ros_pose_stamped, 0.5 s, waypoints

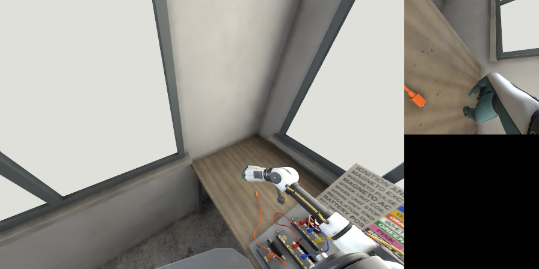R 455 -384 72, 57 -17 -80, 28 96 -1, 12, tips 15 27 124, 15 66 126, 6 43 74, -10 40 66, -21 39 60. Base. Camera 102 -25 736, 74 -20 -64, -25 -97 0
pose: {position: {x: 0.4548, y: -0.3836, z: 0.0723}, orientation: {x: 0.134, y: 0.940, z: -0.047, w: 0.310}}
gripper: {position: 0.0124}
thumb: {thumb_x: 0.0149, thumb_y: 0.0273, thumb_z: 0.1244}
index: {index_x: 0.0152, index_y: 0.0661, index_z: 0.1256}
middle: {middle_x: 0.0064, middle_y: 0.0434, middle_z: 0.0739}
ring: {ring_x: -0.0098, ring_y: 0.0400, ring_z: 0.0663}
little: {little_x: -0.0210, little_y: 0.0387, little_z: 0.0599}
base: {forward: 0.0000, left: 0.0000, turn_left: 0.000}

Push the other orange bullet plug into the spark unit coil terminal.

pose: {position: {x: 0.4478, y: -0.3857, z: 0.0754}, orientation: {x: 0.135, y: 0.939, z: -0.046, w: 0.313}}
gripper: {position: 0.0116}
index: {index_x: 0.0152, index_y: 0.0661, index_z: 0.1253}
middle: {middle_x: 0.0063, middle_y: 0.0431, middle_z: 0.0724}
ring: {ring_x: -0.0098, ring_y: 0.0400, ring_z: 0.0659}
little: {little_x: -0.0207, little_y: 0.0386, little_z: 0.0600}
base: {forward: -0.0725, left: -0.0106, turn_left: -0.027}
